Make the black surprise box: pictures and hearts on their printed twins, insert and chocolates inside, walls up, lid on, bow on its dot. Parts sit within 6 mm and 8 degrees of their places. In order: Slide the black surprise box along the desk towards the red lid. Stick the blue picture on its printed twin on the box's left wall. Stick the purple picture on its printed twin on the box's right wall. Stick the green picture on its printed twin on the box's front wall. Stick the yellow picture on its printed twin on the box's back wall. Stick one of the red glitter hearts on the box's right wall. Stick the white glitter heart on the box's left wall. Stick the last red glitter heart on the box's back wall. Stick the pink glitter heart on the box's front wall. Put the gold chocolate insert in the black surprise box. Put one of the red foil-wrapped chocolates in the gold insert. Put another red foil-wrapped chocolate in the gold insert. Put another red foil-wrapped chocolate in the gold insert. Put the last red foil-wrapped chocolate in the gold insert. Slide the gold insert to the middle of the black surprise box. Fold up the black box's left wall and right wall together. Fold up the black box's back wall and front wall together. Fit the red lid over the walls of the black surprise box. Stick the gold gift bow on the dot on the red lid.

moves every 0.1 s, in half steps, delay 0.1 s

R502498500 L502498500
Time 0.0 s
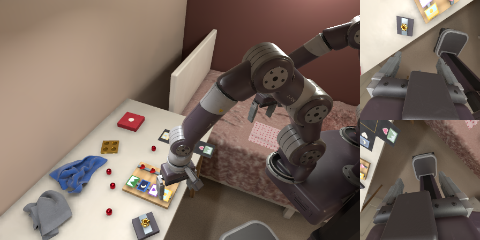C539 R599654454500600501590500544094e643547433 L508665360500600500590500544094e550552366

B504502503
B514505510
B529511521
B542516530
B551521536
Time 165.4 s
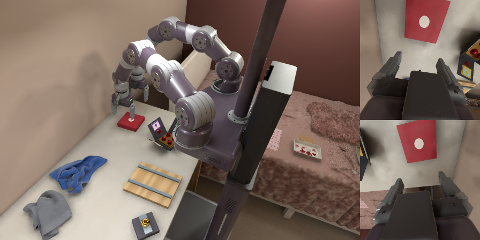C539 R450700531501600500405501530094e492590512 L437703494500600499596500471094e469596457

R490596506 L498572502
R496564502 L500548500
R500536500 L500526498
R500514500 L500510498
hold
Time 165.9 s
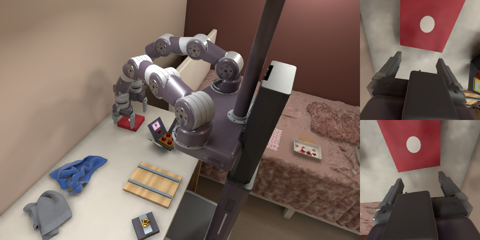C539 R449716532500600500405500530094e490605514 L437715494500600500596500471094e468607458

R500498498
hold
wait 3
R502512498500502500476 L504510498500502500490
R502528498 L504526500
R502540496 L504540502
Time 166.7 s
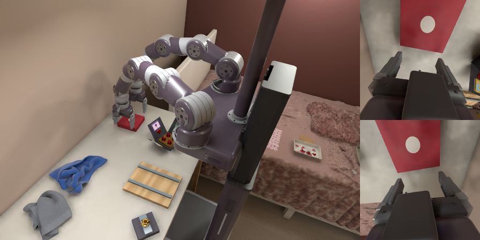C539 R449718532500600500405500530072e490608514 L437717494500600500595500470084e468610458

R500542492 L504544504
R498528488 L506530506
R498510488 L506510508
R500498492
R500498492 L504498504502500500500
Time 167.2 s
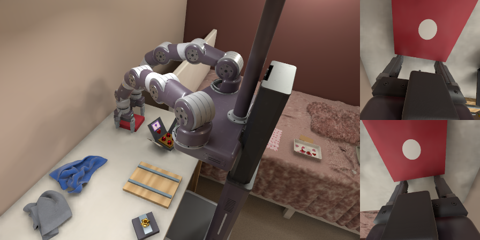C539 R448725531500600500405500531070e489613513 L437724496500600499595500470084e469618458

hold
hold
R500478494 L502478504
R500456494 L502454504
R500422494 L502420506
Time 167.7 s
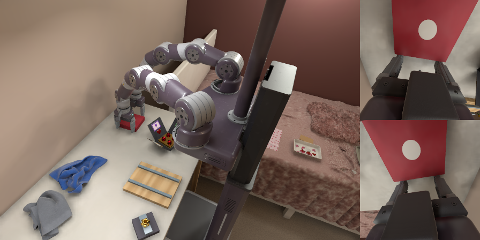C539 R448723531500600500405500530070e489609513 L437722496500600499595500470084e469613459

R502398492 L502396504
R500384492 L502382504
R502384492 L502382504
R502392492 L502390506
R502408492 L502406506
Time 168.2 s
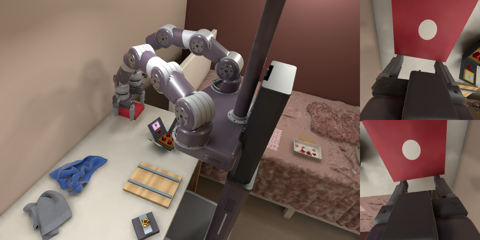C539 R448697531500600501405499531070e493586511 L438696496499600500595500470084e471589457

R500434492 L502432506
R500458492 L502456506
R500480492 L502476506
hold
hold
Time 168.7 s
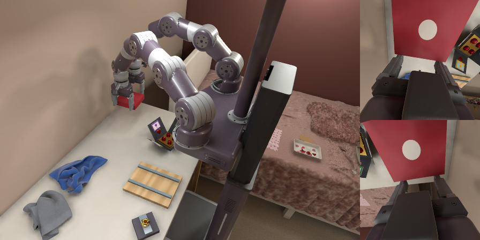C539 R448685531500600501405500531070e495579510 L437684496500600499595500470084e472582455

hold
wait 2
B499500499
B497499498
R502496492 B495499496
B494499495
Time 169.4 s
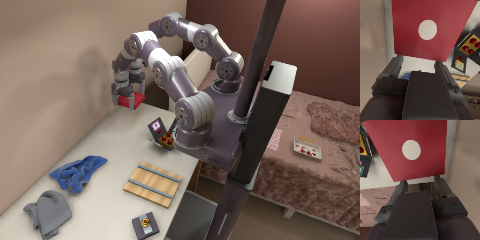C539 R450685531500600501405500531070e496579510 L439684496500600499595500469084e473582455

B493499494
B491498493
B490498492
B490498492
B490498492
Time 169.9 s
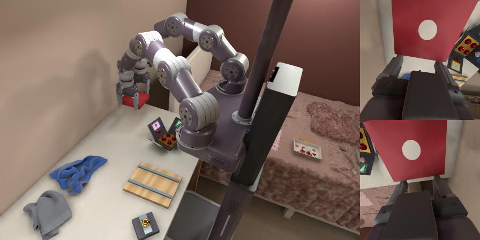C539 R457685532500600501406500534070e503579510 L445684498500600499594500467084e478582456

B489498492
B489498491
B490498492
B491498492
B492499493
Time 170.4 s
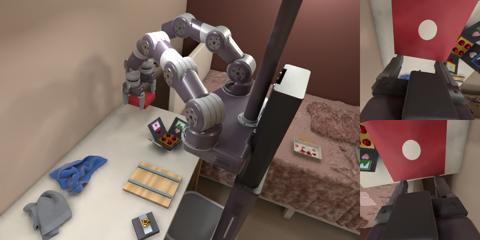C539 R465685534500600501407500537070e510579510 L452684499500600499593500464084e484582457

B492499494
B494499495
B495499496
B497499497
hold
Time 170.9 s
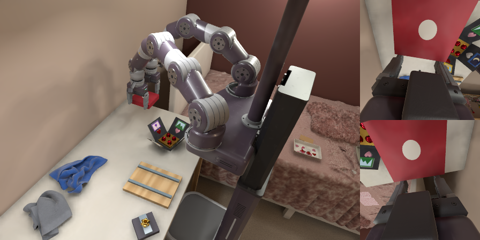C539 R470685534500600501408500538070e514579510 L456684500500600499593500463084e487582457

L502496504 B499500499
B498500499
B497500498
B495499496
B493499495
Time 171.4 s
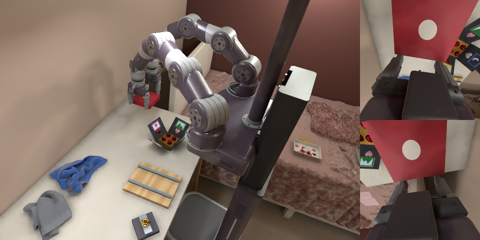C539 R472685535500600501408500539070e516579510 L458684501500600499592500462084e489582457

B492498494
B491498493
R500498492 B491498492
B490498492
B490498491
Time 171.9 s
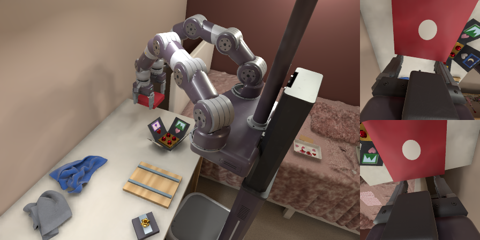C539 R480685536500600501409500541070e523579510 L465684502500600499591500459084e494582458

B489498491
B490498492
B490498493
B491499493
B492499493
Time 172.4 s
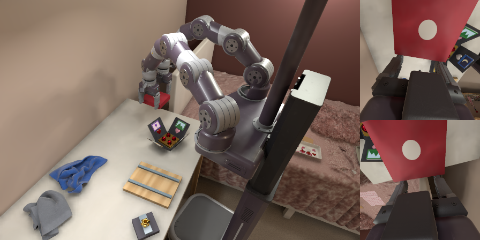C539 R487685536500600501410500544070e530579509 L472684503500600499590500457084e500582458

B494499494
B495499496
B496499498
hold
B499500499
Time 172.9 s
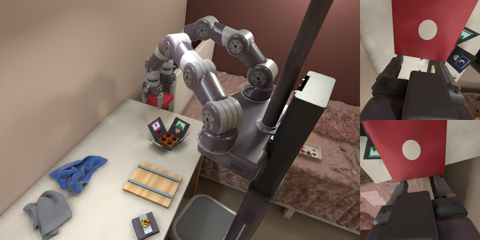C539 R491685536500600501411500545070e533579509 L475684503500600499590500456084e503582458

B498500497
B495499495
B492498494
B491498493
B491498493
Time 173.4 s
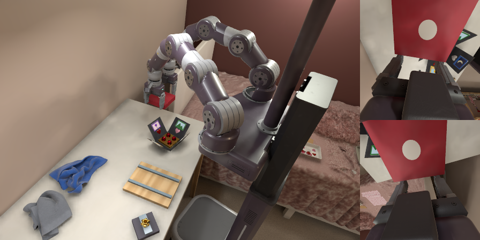C539 R495685537500600501411500547070e538579509 L479684504500600499589500454084e506582458

B492499494
B494499495
hold
hold
hold
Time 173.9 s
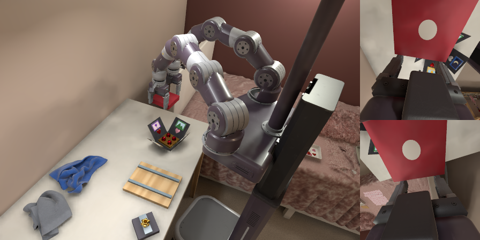C539 R499685537500600501412500548070e541579508 L482684504500600499588500453084e508582458

hold
hold
R500502468496502496500 L500500482500502496500
R498508440494506492500 L494506456496506490500
R494516402490512484500 L486516422492510482500
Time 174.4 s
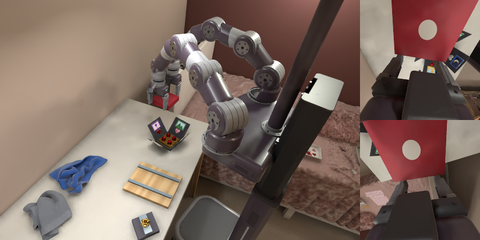C539 R499686532503600499413503550070e539579506 L481685500503600497587496451084e507582457

R492522378486516480500 L480522400490514478500
R492530378486514480500 L480532400488514478500
R492534396486512484500 L486536416490512482500
R496532432490508490500 L494532450494506490500
R498524466 L502524480496502496500
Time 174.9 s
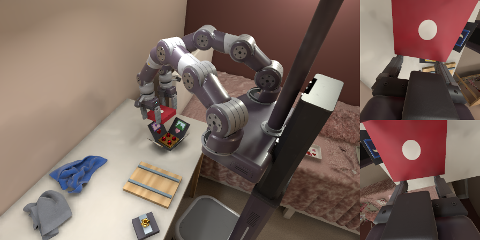C539 R497695507518598488422522558070e532587497 L476694478518598487579478442084e496585451

R500512486 L506512498
L506502504
R498498494498500502500
hold
hold
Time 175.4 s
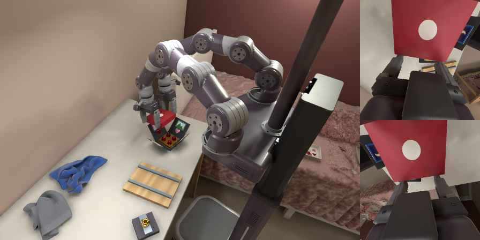C539 R498696507519597488422522558070e531589496 L476695477518597486579478443084e496587451

R494516492498500504500 L502514502502498502500
R494534492496498508500 L502528500500498504500
R496538492 L504534500500498504500
R500528490 L508526500
R512512484 L518514494
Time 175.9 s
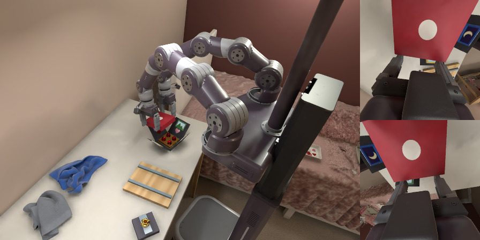C539 R497703506516598486421521557070e530594497 L476702477516598485580479443084e495591452

R524498476 L530498486
R530484470 L536486482
R532478468 L538478480
R532476470 L538476480
R532478470 L538478480
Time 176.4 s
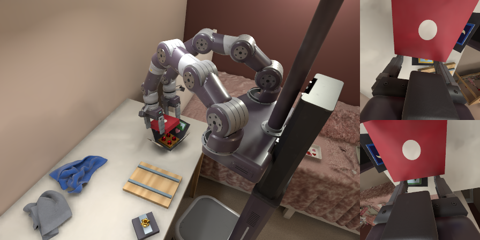C539 R505701501516598487421520557070e532586494 L484699471515598486580479443084e498584451

R536484466 L542486478
R540492464 L546494474
R540502462 L548502474
R540508462 L546508474
R538514464 L544514476
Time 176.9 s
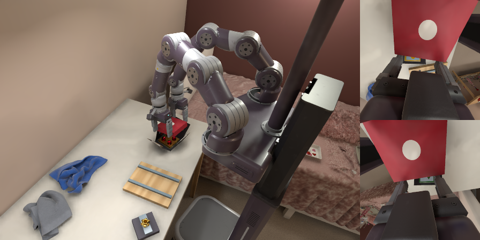C539 R516701492516598487421521557070e534581491 L495699463515598486580479443084e502579451

R532516468 L540518480
R520512478 L526512490
L512504498
L504498504
hold
hold
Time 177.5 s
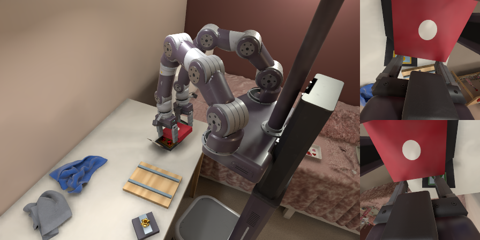C539 R520703490516598486421521557070e535582490 L499702460515598485580479443084e503580451

R498500494506500508500 L504502504508500508500
R500504492512500516500 L506506504514500514500
R502506490514502520500 L508508502518500518500
R498506492514500520500 L504508506516500518500
R482502506510500514500 L488502518512500512500
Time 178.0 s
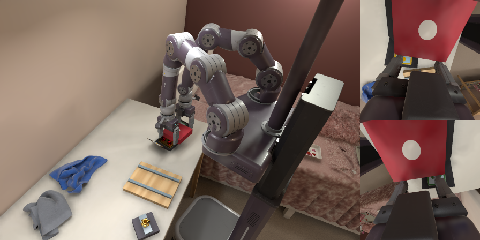C539 R521705489505600496420506559070e535580486 L500704459504600494581493442084e505579451

R464494518 L470496530508500506500
R460482520508500500500 L466494532512500498500
R466472516518500494500 L472494526520500494500
R470466510522498492500 L476494522524498492500
R470464506522498494500 L480492518524498492500
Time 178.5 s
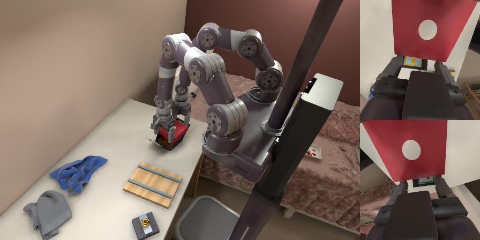C539 R513701494507599508419501559070e534579484 L492704465506600506581499441084e501580446

R474476494514500496500 L482492506518500494500
R476490480506500500500 L482494490
R468498460 L476498470
R458500444502498500500 L466500454502498498500e468502464
R452498436 L460500444504498498500e460500456
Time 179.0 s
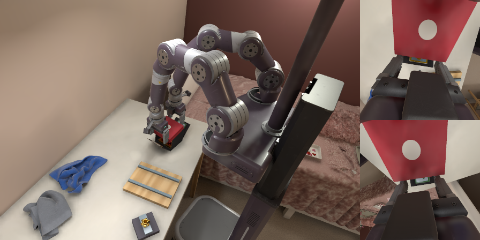C539 R506698489510598515419499559070e532580476 L485704460508599514581502441084e497581437

R454498436504498500500e488510472 L464502444506500496500e464506454
R466496452508500496500 L478510462510500492500
R480496472516500492500 L494518484516500486500
R490496488520498488500 L506524502520500484500
R496496496518498488500 L512522510520500484500
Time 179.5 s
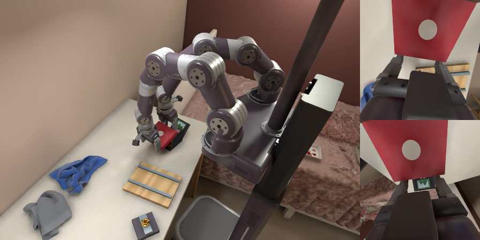C539 R499698479518595525419499559070e528585466 L479708451515596525581502442084e490587426

R504498506506498498500 L516504516508500494500
R512500516492500510500 L520486522494500504500
R520500526484500514500 L524476528486500510500
R522498528484500512500 L528476532488500508500
R520498526490500508500 L526484534494500506500
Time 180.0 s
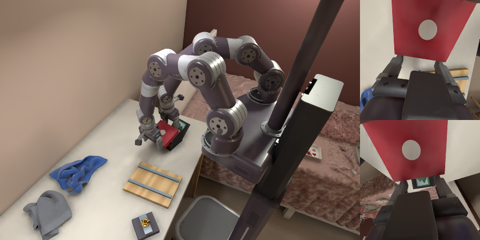C539 R503698485515597522419499559070e530582471 L483707456513597521581502442084e493585431

R518498524 L524492532498500502500
R516498520 L522494528
R514498518 L520494526
R514498516 L520496526
R512500516 L518496524
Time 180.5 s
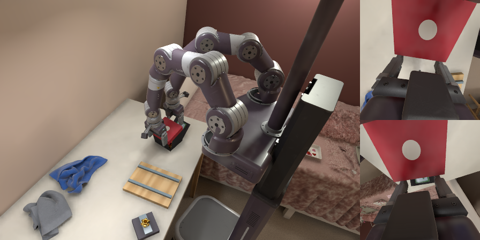C539 R508698491513597520419499559070e531580475 L487706462512597519581501442084e497585436

R506502508 L514498518
R502502500 L508500510
L504500506
hold
hold
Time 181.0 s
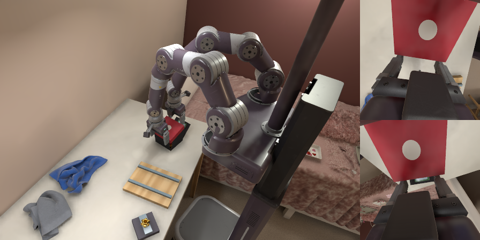C539 R509699492514597520419499559070e532580477 L489707464512597519581501442084e498585438

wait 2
R500500500 L502496502
R506500508498500502500 L500498500
R520502528492500506500
R538506548486500510500
R552510566480500514500
R556512574478500516500
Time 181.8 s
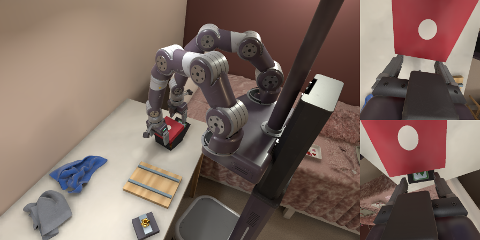C539 R514700499509599513419499559070e535578487 L488707464512597520581502442084e498586437

R548520562478502514500
R536526548478500514500
R522536530482500514500
R510542512484500514500
R498542494484498514500
